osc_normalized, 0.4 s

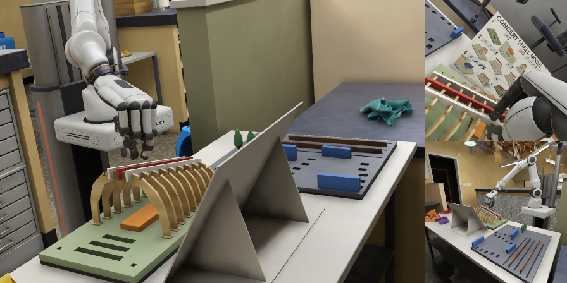R 533 -284 170, 11 -17 -98, 99 10 10, 0, tips 22 51 176, 23 82 178, 9 62 106, -14 57 94, -30 55 85. Base. Camera 1503 -1082 575, -64 70 -31, 76 65 -10

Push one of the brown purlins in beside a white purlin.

[0.032, 0.117, 0.158, 0.021, -0.006, -0.107, 0.99, 0.000, 0.039, -0.006, 0.000, -0.045, -0.012, 0.001, 0.001, -0.020, 0.001, 0.005, -0.015, 0.003, 0.007, -0.021, 0.000, 0.000, 0.000]
